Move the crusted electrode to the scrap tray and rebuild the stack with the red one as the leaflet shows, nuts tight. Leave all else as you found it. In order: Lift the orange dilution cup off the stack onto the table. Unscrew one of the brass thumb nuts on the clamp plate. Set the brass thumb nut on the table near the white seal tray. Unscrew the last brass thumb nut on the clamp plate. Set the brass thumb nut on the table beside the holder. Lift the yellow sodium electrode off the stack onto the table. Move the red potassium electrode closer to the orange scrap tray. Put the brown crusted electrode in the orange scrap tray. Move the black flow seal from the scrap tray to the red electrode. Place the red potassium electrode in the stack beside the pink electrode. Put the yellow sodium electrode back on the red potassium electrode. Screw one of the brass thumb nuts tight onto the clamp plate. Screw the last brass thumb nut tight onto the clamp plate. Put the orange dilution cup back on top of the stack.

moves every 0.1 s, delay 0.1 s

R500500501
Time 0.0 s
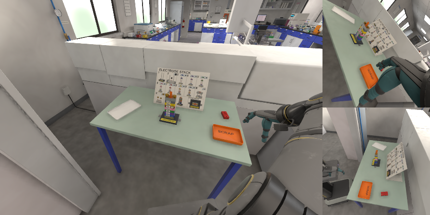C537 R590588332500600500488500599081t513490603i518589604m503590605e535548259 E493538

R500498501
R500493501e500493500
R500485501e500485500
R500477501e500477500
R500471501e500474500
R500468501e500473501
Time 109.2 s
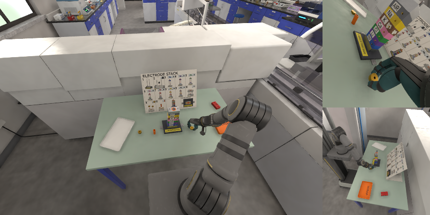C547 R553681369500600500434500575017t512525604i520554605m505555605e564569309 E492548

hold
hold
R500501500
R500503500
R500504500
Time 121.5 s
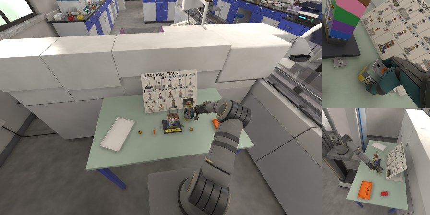C547 R552683396500600500440500580035t511515604i519563605m506563605e564584319 E492548

R502456498499497500500t501490500i500508500m500508500
R511460490499488500500t501494500i500505500m500505500
R521470480499476501500
R534482468500461500500
R542491460500449500500t500501500
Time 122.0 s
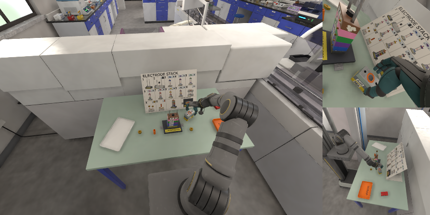C547 R555667393500600500431500572051t512507604i520570605m506571605e562574315 E492548

R546500456500445500500
R545507457499447501500
R535512466499460501500
R523514477499473500500
R511511488499486500500
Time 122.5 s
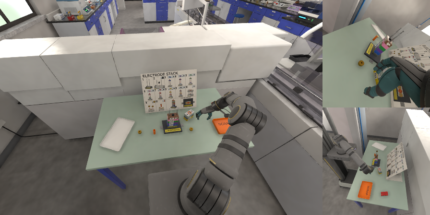C547 R573667375500600500400500504050t512508604i520570605m506571605e572585314 E492548

hold
R501502499500498500500
hold
hold
hold
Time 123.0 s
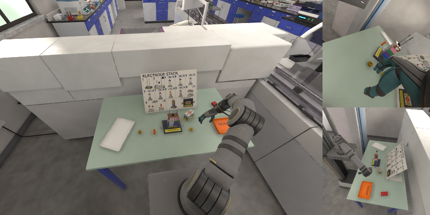C547 R575669373500600500400500495050t512508604i520570605m506571605e573586315 E492548

B505496500
B515490500
B526482500
B535476500
B543470500
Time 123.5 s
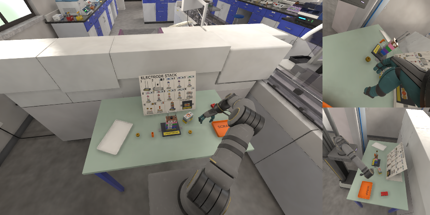C547 R576669374500600500400500495050t512508604i520570605m506571605e572586313 E492548

B550466500
B554463500
B555462500
B555462500
B552464500
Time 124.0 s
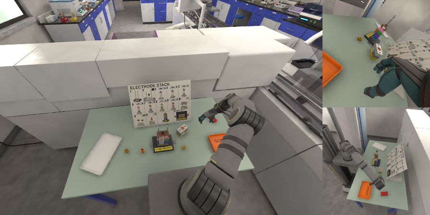C547 R575669373500600500400500495050t512508604i520570605m506571605e573586315 E492548

B547467500
B540472500
B531479500
B521486500
B510493500
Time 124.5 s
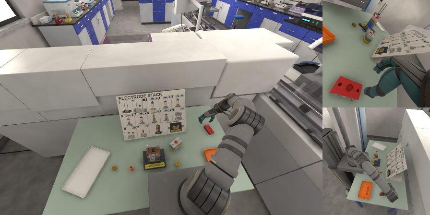C548 R575670373500600500400500495050t512508604i520570605m506571605e572586313 E492548

hold
hold
hold
hold
R504500496500496500500
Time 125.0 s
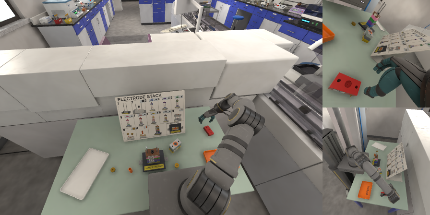C547 R575669373500600500400500495050t512508604i520570605m506571605e573586315 E492548

R509502491500490500500
R515509486500482500500
R518516484500477500500
R515519486500478500500
R510517490500483500500
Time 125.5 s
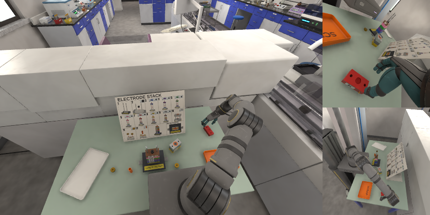C547 R581674368500600500404500472050t512508604i520570605m506571605e574592316 E492548

R505511495
hold
R501501499
hold
hold
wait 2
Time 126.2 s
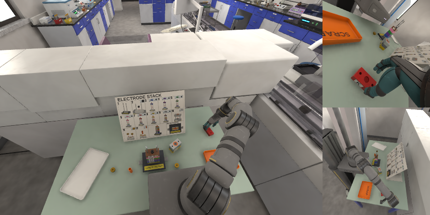C547 R582677367500600500407500464050t512508604i520570605m506571605e575595317 E492548

R500509498499500499500
R501518496
R501524496
R501521498
R501514499
hold
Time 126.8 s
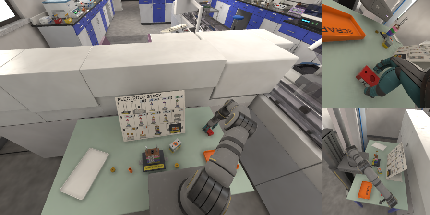C547 R583683366500600499407500464050t512508604i520570605m506571605e575598318 E492548

hold
hold
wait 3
Rt500505500i500495500m500495500
hold
Rt500505500i500495500m500495500
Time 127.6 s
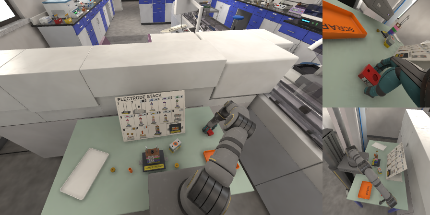C547 R583685366500600499407500464046t512510604i520568605m506568605e575600318 E492548

Rt500504500i500495500m500495500
Rt500504500i500495500m500495500
Rt500504500i500495500m500495500
Rt500504500i500495500m500495500
Rt500499500i501500500m500497500
